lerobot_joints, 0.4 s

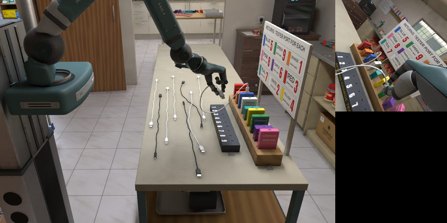R joints -18 39 115 -28 -11, 627 188 216, 32 -2 -95, 86 43 28, 3, tips 17 33 125, 16 59 126, 7 45 63. Torso joints 800. Base. Camera 444 -826 639, -2 89 -45, 100 2 -1
{"j1.pos": -17.5, "j2.pos": 38.5, "j3.pos": 115.4, "j4.pos": -27.8, "j5.pos": -10.6, "grip.pos": 3, "thumb_x.pos": 16.6, "thumb_y.pos": 33.4, "thumb_z.pos": 124.5, "index_x.pos": 15.6, "index_y.pos": 58.6, "index_z.pos": 126.2, "middle_x.pos": 6.5, "middle_y.pos": 44.5, "middle_z.pos": 63.1, "t1.pos": 800.3, "forward.pos": 0.0, "left.pos": 0.0, "turn_left.pos": 0.0}

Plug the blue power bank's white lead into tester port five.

{"j1.pos": -19.8, "j2.pos": 49.3, "j3.pos": 102.3, "j4.pos": -25.2, "j5.pos": 9.4, "grip.pos": 0, "thumb_x.pos": 17.6, "thumb_y.pos": 50.4, "thumb_z.pos": 118.5, "index_x.pos": 18.4, "index_y.pos": 40.8, "index_z.pos": 119.4, "middle_x.pos": 6.5, "middle_y.pos": 44.5, "middle_z.pos": 63.0, "t1.pos": 800.4, "forward.pos": 0.0, "left.pos": 0.0, "turn_left.pos": 0.0}
